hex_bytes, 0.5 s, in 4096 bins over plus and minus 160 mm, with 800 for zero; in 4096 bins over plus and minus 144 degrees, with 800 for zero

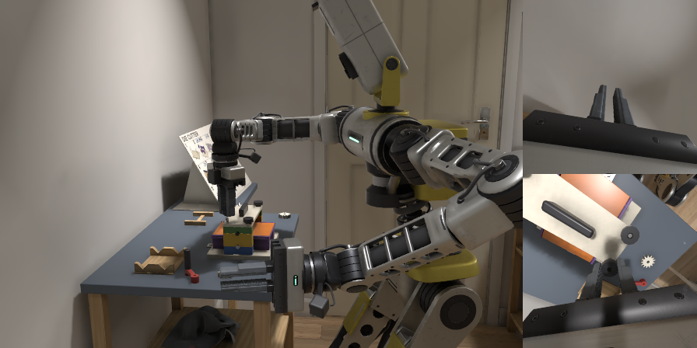R -99 379 1311, 0 100 0, 60 0 -80, 25. L -62 342 784, -99 0 -12, 0 -100 0, 13. Base. Camera 511, -1 21 98, 100 2 0

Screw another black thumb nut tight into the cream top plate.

7F57FD8AA7FF8016D0FFF800800800800800800E17800800800
